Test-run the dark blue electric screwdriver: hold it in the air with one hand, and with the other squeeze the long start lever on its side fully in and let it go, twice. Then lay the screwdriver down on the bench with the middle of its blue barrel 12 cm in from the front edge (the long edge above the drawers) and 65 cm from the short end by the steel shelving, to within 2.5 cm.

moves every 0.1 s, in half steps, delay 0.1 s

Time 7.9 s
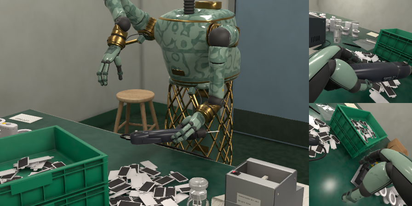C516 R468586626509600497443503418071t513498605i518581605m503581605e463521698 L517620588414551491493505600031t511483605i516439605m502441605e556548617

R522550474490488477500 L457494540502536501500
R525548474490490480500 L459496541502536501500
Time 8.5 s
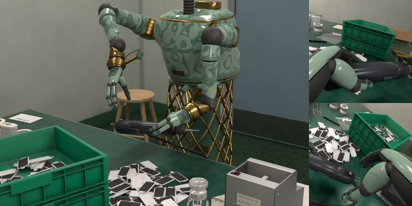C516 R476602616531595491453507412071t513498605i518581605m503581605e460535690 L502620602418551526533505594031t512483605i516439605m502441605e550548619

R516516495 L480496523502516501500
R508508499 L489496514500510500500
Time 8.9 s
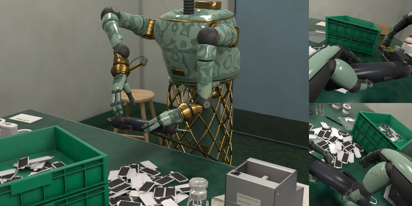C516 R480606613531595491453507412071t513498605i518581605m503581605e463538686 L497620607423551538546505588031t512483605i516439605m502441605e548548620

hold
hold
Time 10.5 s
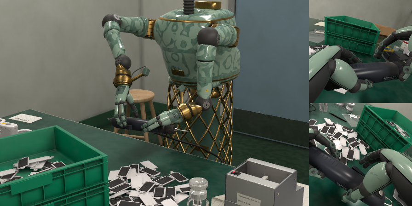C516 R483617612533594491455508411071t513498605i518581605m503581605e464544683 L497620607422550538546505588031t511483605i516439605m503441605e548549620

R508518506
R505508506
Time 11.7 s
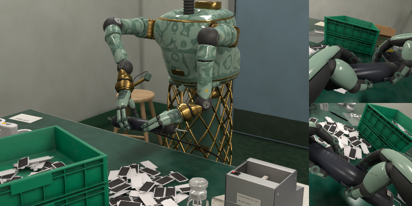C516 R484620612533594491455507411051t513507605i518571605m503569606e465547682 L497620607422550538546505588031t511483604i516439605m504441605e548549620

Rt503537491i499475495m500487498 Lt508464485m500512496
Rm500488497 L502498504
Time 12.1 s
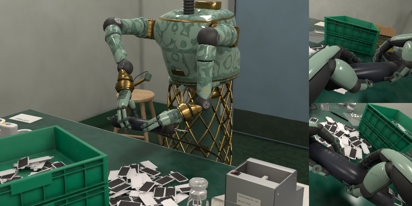C516 R484620612533594491455507411041t512512604i518566605m503566605e465547682 L497620607422550538546505588031t512483604i516439605m503441605e548549620

Rt504535489
Rt504534490i499477494m501486497
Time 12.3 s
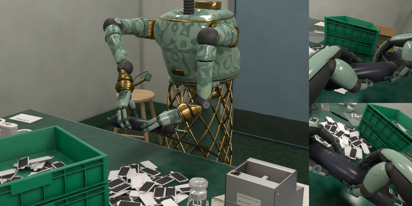C516 R484620612533594491455507411041t512512604i518565605m503565605e465547682 L497620607422550538546505588031t513483604i516439605m503441605e548549620

Rt504531491i499478495m501487497
Rt503522495i499485497m501491498
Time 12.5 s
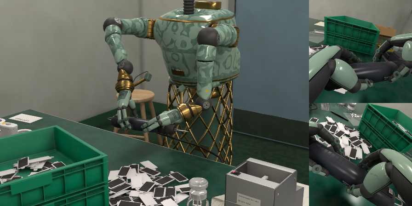C516 R484620612533594491455507411041t512512604i518565605m503565605e465547682 L497620607422550538547505588031t513483604i516439605m503441605e548549620

Rt501507499i499496499m500497499
Rt500499500i500501500m499501500
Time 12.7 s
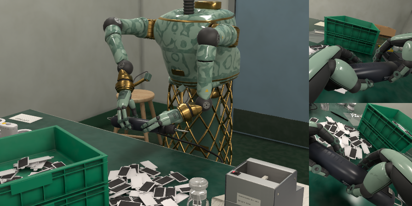C516 R484620612533594491455507411041t512511604i518565605m503565605e465547682 L497620607422550538546505588031t513483604i516439605m503441605e548549620

Rt500499500i500502500m499503500
Rt499499500i500501500m500502500
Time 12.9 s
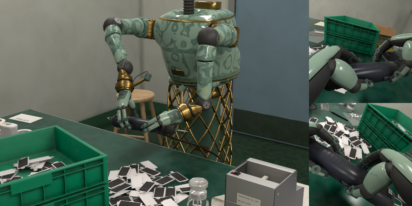C516 R484620612533594491455507411047t512508604i518568605m503567605e465547682 L497620607422550538547505588031t513483604i516439605m503441605e548549620

Rt499498500i500501500m500503500
Rt500492500i499508500m500510500
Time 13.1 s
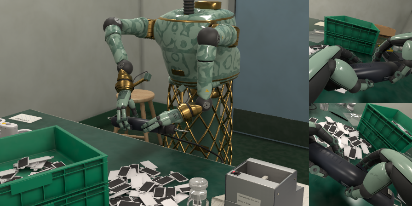C516 R484620612533594491455507411050t512507604i518570605m503569605e465547682 L497620607422550538547505588031t513483604i516439605m503441605e548549620

Rt500493500i499509500m501511500
Rt501496500m501506500
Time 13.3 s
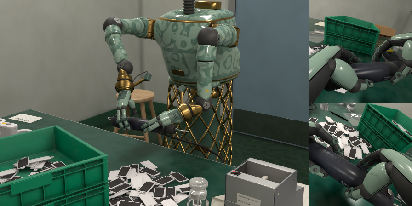C516 R484620612533594491455507411055t512505604i518573605m503572606e465547682 L497620607422550538547505588031t513483604i516439605m503441605e548549620

Rt501500500i500501500m501500500
Rt500502500i500497500 Lt505464486
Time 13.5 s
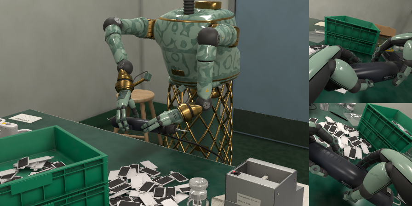C516 R484620612533594491455507411066t512501604i518579605m503579606e465547682 L497620607422550538546505588031t513483604i516439605m503441605e548549620

hold
Rt500501500
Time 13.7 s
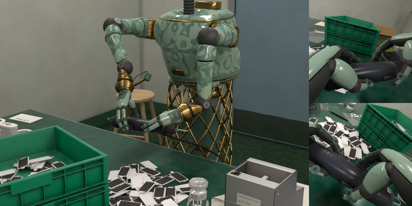C516 R484620612533594491455507411064t513501604i518578605m504577606e465547682 L497620607422550538546505588031t513483604i516439605m502441605e548549620

hold
hold
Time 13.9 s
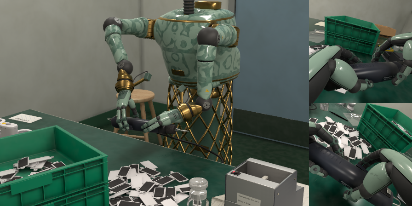C516 R484620612533594491455507411062t512502604i518576605m504577606e465547682 L497620607422550538546505588031t512483604i516439605m502441605e548549620

Rt500506500i500496500m500495500
Rt500513500i500489500m500488500
Ri500489500
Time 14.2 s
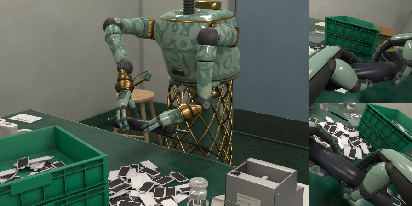C516 R484620612533594491455507411058t513504604i518574605m504575606e465547682 L497620607422550538546505588031t512483604i516439605m502441605e548549620

Rt500506500i500496500
Rt501513499i500492500m500499499
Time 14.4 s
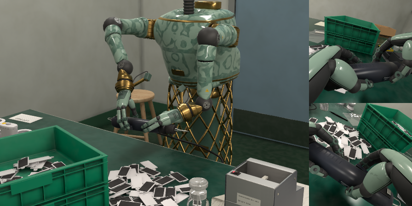C516 R484620612533594491455507411049t512508605i518571606m504569606e465547682 L497620607422550538546505588031t512483604i516439605m502441605e548549620

Rt502528495i499484498m500494498
Rt503537490i499477496m500490497
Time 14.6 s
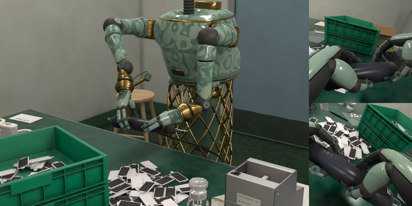C516 R484620612533594491455507411049t513509605i518571606m504569606e465547682 L497620607422550538546505588031t512483604i516439605m502441605e548549620

hold
Rt505536488i499475494m500485497
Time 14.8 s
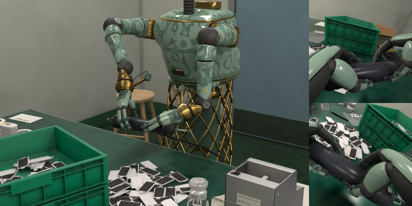C516 R484620612533594491455507411042t511513604i518568605m504568605e465547682 L497620606422550538546505589031t512483604i516439605m502441605e548549620

hold
hold
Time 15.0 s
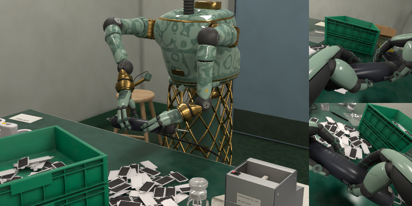C516 R484620612533594491455507411041t511513604i518567605m504567605e465547682 L497620606422550538546505589031t512483604i516439605m502441605e548549620

Rt504531491i499479495m500488497
Rt502515498i500491499m500495499
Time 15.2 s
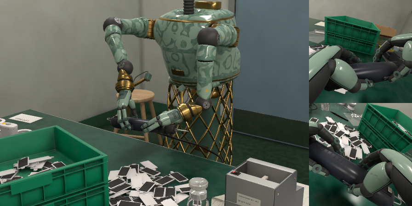C516 R484620612533594491455507411041t512513604i518567605m503567605e465547682 L497620607422550538546505589031t513483604i516439605m502441605e548549620

Rt500499500i500501500m500501500 Lt504465486
Rt500499500i500502500m500502500
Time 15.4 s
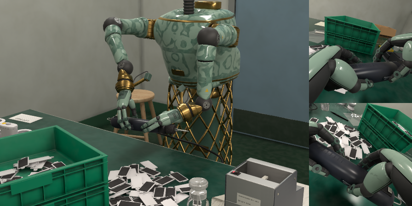C516 R484620612533594491455507411042t512512605i518567605m503567605e465547682 L497620607422550538546505589031t512483604i516439605m502441605e548549620

R501500508t500499500i500502500m500503500
Rt499500500i500501500m500503500
